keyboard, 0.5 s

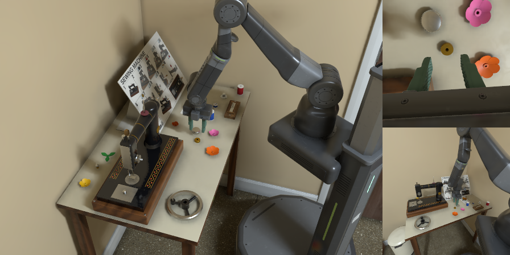R 25 1158 1289, 0 100 0, 95 0 -30, 42. Base. Camera 1231, 0 67 74, 100 0 0

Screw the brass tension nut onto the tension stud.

> d1 f42 s2
